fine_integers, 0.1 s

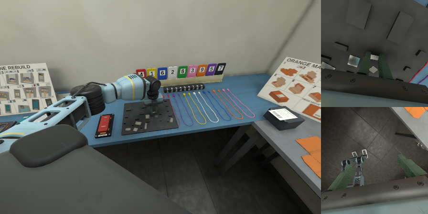R 335 -384 1141, 0 0 -100, 0 -100 0, 110. L 608 337 838, 0 0 -100, 73 -69 0, 20. Base. Head 29 43. Camera 155 40 1379, 64 35 -68, 48 -88 0
33480,-38407,114118,31383,12,21,11000,60766,33679,83822,-28844,-12430,14,1964,0,0,0,4991,7507

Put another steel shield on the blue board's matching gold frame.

33481,-38404,114145,31383,13,28,11000,60343,34246,85422,-29004,-12052,14,1565,1,-16,-2,4988,7508
